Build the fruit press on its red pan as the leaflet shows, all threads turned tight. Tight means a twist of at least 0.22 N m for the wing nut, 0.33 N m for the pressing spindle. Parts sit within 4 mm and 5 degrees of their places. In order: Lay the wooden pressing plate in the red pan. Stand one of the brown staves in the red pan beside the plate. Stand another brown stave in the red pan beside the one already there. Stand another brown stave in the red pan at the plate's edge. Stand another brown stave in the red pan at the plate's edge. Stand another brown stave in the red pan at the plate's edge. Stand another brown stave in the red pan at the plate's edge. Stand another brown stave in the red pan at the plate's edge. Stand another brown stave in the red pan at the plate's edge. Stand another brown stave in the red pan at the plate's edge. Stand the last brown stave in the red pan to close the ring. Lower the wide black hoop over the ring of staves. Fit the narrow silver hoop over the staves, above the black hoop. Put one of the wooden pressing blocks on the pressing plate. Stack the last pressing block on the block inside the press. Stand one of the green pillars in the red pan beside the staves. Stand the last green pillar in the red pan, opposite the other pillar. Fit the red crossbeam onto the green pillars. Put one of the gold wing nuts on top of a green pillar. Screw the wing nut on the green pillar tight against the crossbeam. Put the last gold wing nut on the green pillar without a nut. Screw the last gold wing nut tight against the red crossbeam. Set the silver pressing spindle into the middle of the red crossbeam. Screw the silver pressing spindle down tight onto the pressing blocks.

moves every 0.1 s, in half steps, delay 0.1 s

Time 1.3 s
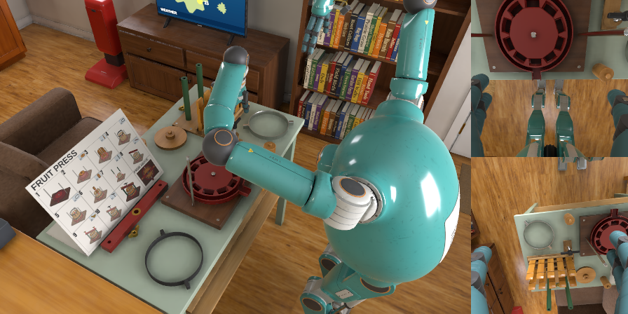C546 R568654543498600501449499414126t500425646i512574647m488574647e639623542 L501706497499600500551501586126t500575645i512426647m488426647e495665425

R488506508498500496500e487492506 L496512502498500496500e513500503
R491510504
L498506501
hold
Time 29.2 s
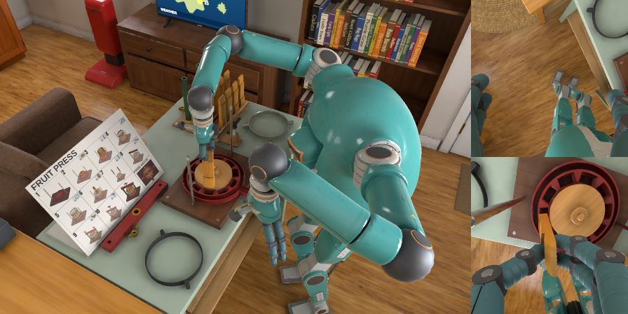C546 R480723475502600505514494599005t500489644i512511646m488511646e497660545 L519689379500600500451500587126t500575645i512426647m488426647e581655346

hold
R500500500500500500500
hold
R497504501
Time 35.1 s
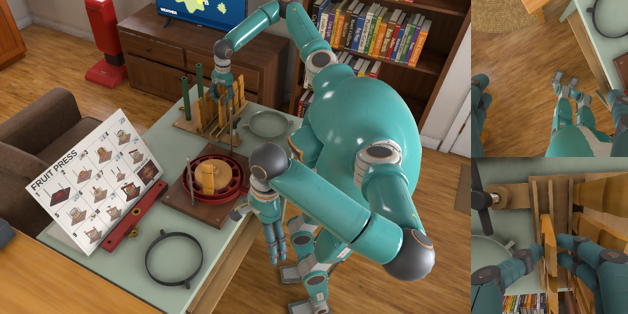C546 R487744576495600503410495544011t500486646i512514647m488514647e550661613 L519689379500600500451500587126t500575645i512426647m488426647e582655346

Rt500505497i500496498m500496498
Rt500516492i500488494m500488494
Rt500525485i500481490m500481490
Rt500527484i500479490m500479489
R500496500m500479490
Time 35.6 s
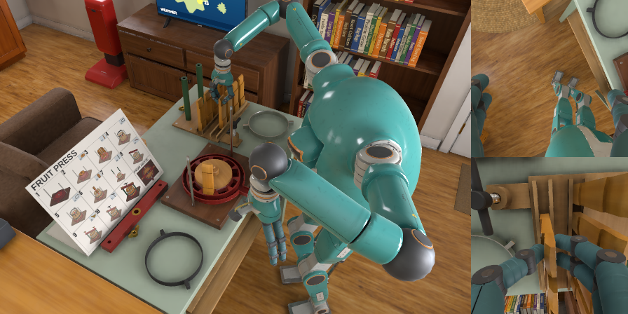C546 R487744576495600503411495544006t500488645i512511646m488511646e550661613 L519689379500600501451500587126t500575645i512426647m488426647e582655346

R500478500t500526485
R500456496500502500500
R495446469500516500500
R487448436498534499500
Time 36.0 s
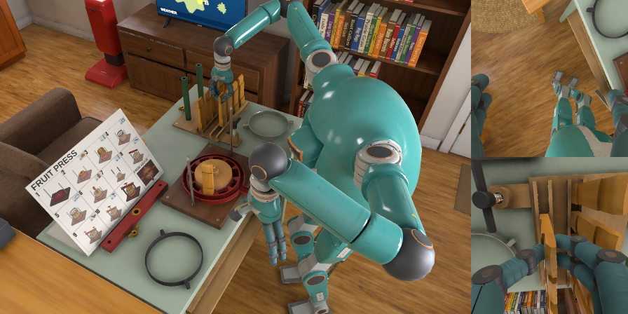C546 R487739575495600503411495545005t500489645i512511646m488511646e551660613 L519689379500600500451500587126t500575645i512426647m488426647e582655346

R480462410497552496500e435498473 Le499500502
R477472393497564496500
R476476386499568497500
R479480387499568497500
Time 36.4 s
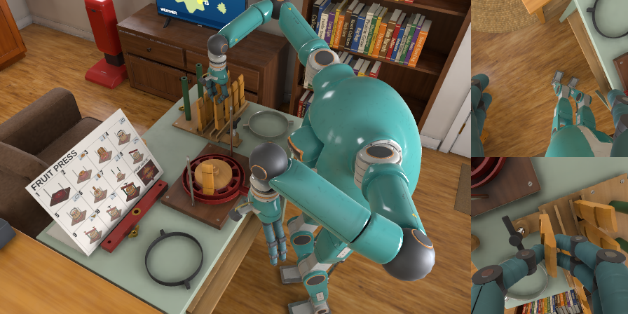C546 R484730557497600503432496573005t500489645i512511646m488511646e539660608 L519689379500600500451500587126t500575645i512426647m488426647e582655346

R478478387498570499500
R478478387500570500500e418494426
R478480387500570500500e424486418
R476480386499570497500e429488409
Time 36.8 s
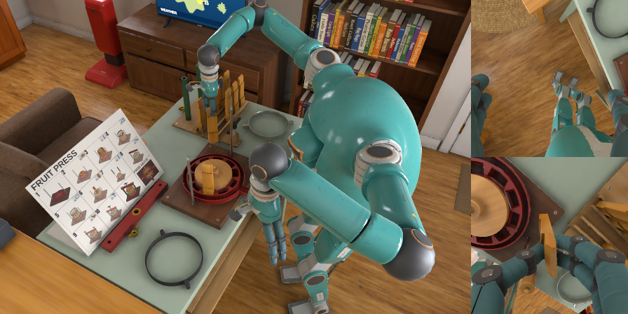C546 R479726532499600503477497597005t500489645i512511646m488511646e520660594 L519689379500600500451500587126t500575645i512426647m488426647e581655346

R476476386501570498500e438488405
R476476386500570500500e446488400
R478480387500570500500e454490398
R478484387501568498500e461490394
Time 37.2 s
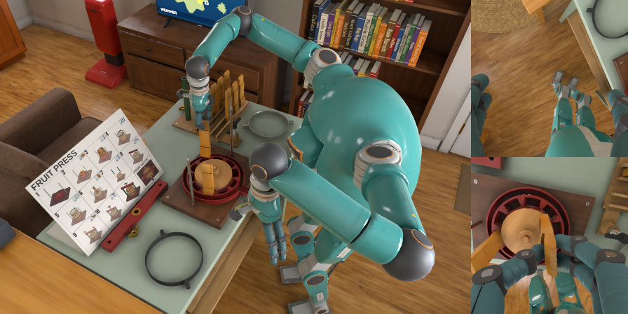C546 R474721507502600504529496596005t500489645i512511646m488511646e506657573 L519689379500600500451500587126t500575645i512426647m488426647e582655346

R477494388503562499500
R480508401502550501500
R488528438500528500500
R496544480500510500500
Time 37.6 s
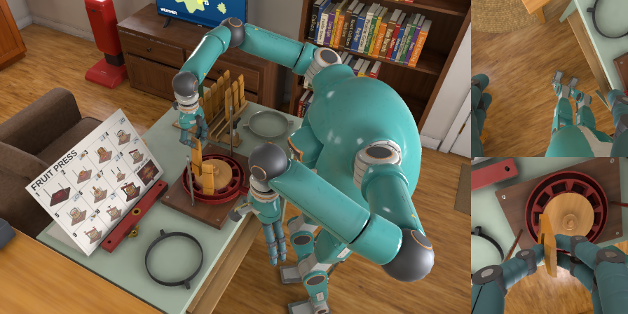C546 R469720483504600504568494573005t500489645i512511646m488511646e499657550 L519689379500600500451500587126t500575645i512426647m488426647e581655346

R500534500
hold
hold
hold
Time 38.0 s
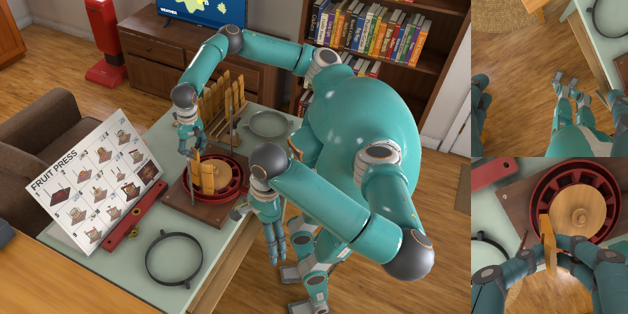C546 R469726481504600504571494570005t500489645i512511646m488511646e497660547 L519689379500600500451500587126t500575645i512426647m488426647e581655346

R496504503500496500500
R495510506501494498500
R496518505503496499500
R499522502502498501500
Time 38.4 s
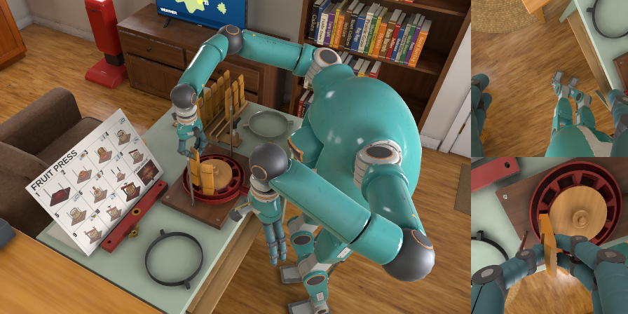C546 R468727481504600504569494572005t500489645i512511646m488511646e497661547 L519689379500600501451500587126t500575645i512426647m488426647e582655346

R500524500
R500524500
R500524500
R500526500
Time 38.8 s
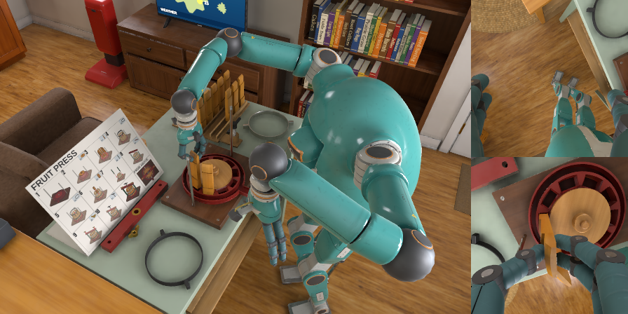C546 R468732481504600505569494572005t500489645i512511646m488511646e497663547 L519689379500600501451500587126t500575645i512426647m488426647e581655346

R500526500
R500522500
R500512500
hold
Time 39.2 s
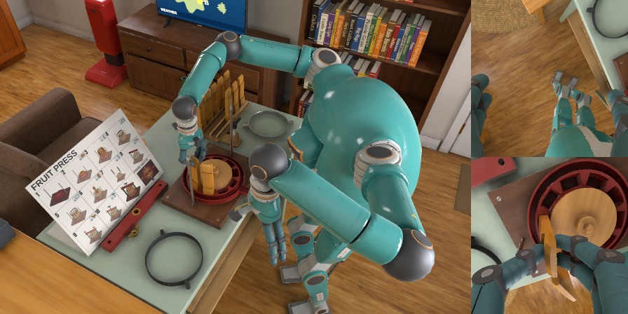C546 R468737481504600505569494572005t500489645i512511646m488511646e496666546 L519689379500600501451500587126t500575645i512426647m488426647e581655346

hold
R500502500t500519490i500484493m500484493
Rt500507497i500495498m500494498
Rt500499500i500501500m500501500
Rt500498500i500502500m500502500
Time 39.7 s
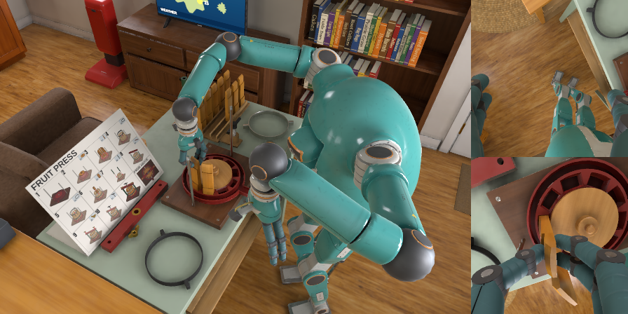C546 R468738481504600505569494572006t500488645i512511646m488511646e496666546 L519689379500600501451500587126t500575645i512426647m488426647e582655346

Rt500497500i500503500m500503500
Rt500497500i500504500m500504500
Rt500494500i500506500m500506500
hold
R500498500
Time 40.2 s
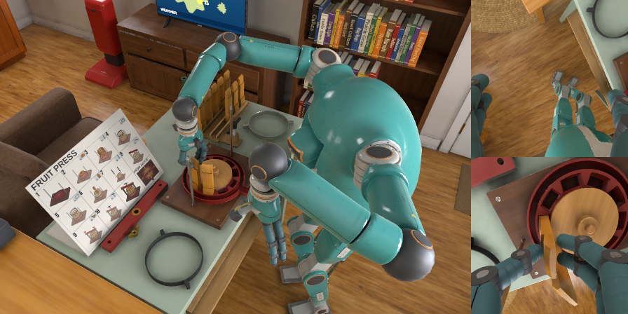C546 R468738481504600505569494572016t500483645i512517646m488517646e496666546 L519689379500600501451500587126t500575645i512426647m488426647e581655346

R500480500t500493500i500506500m500506500
R500456500m500506500
R502434505
R505424516
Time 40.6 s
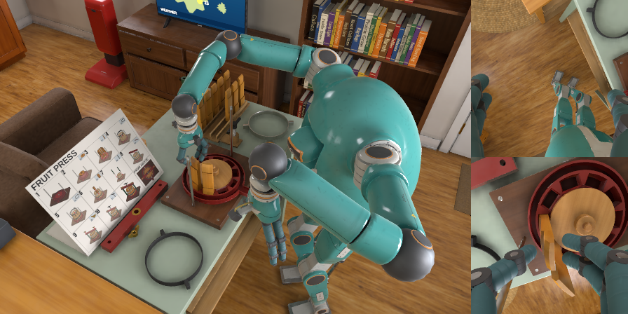C546 R468734481504600505569494572030t500476645i512523646m488523646e496664547 L519689379500600501451500587126t500575645i512426647m488426647e581655346

R514444554
R521474593
R527498613e535486606
R528508616e542490605
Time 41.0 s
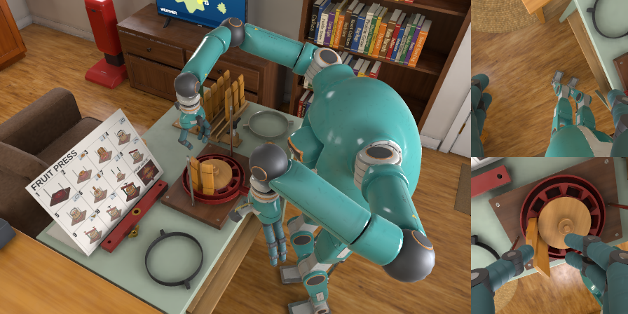C546 R471722493504600505569494572033t500474645i512524646m488525647e500658558 L519689379500600501451500587126t500575645i512426647m488426647e582655346

R530510615
R530512615501506498500
R527508613500528500500
R528510616500550500500
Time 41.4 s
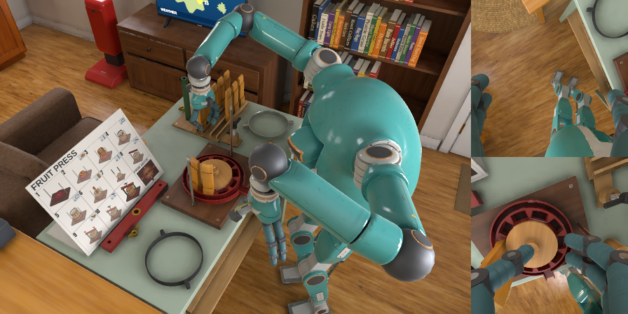C546 R477724518504600504570494571033t500474645i512524646m488525647e511657581 L519689379500600501451500587126t500575645i512426647m488426647e582655346

R529510614500562500500
R527510613500564500500
R528510612500564500500
R529510614500564500500
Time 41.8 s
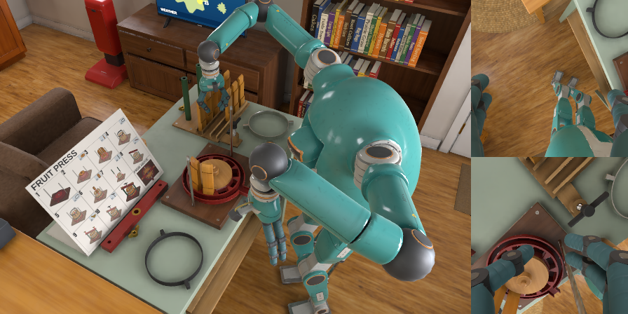C546 R483726543505600502593495536033t500474645i512524646m488525647e528658600 L519689379500600501451500587126t500575645i512426647m488426647e582655346

R529510614500564500500
R527510613500564500500
R528512612501564498500
R527514609501562498500
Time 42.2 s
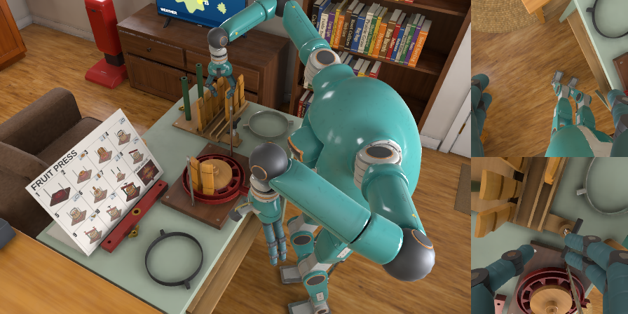C546 R489728568504600499599496488033t500474645i512524646m488525647e548658611 L519689379500600501451500587126t500575645i512426647m488426647e582655346

R520518586501544498500
R513522560500526500500
R506516529
hold
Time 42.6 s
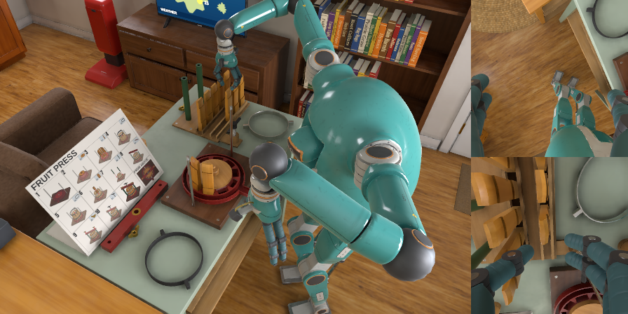C546 R494732586505600497590494456033t500474645i512524646m488525647e560658615 L519689379500600501451500587126t500575645i512426647m488426647e582655346

R500500500503500499500
hold
R500500500500500500500
Rt500502500i500497500m500497500
